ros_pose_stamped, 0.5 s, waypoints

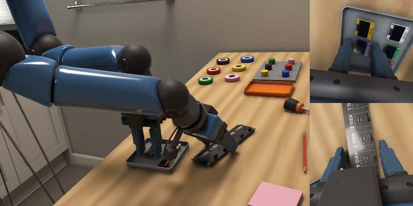R 613 124 19, 29 57 -77, 89 -46 0, 62. L 448 83 20, 0 0 -100, 99 -14 0, 35. Camera 734 -580 433, -33 86 -38, 94 30 -14
right_pose: {position: {x: 0.6131, y: 0.1241, z: 0.0193}, orientation: {x: -0.803, y: -0.487, z: -0.292, w: 0.179}}
right_gripper: {position: 0.0620}
left_pose: {position: {x: 0.4480, y: 0.0833, z: 0.0199}, orientation: {x: 0.753, y: 0.657, z: -0.002, w: 0.001}}
left_gripper: {position: 0.0351}

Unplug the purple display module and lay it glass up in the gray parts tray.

right_pose: {position: {x: 0.6128, y: 0.1233, z: 0.0318}, orientation: {x: -0.803, y: -0.488, z: -0.293, w: 0.178}}
left_pose: {position: {x: 0.4462, y: 0.0832, z: 0.0322}, orientation: {x: 0.754, y: 0.657, z: -0.002, w: 0.001}}
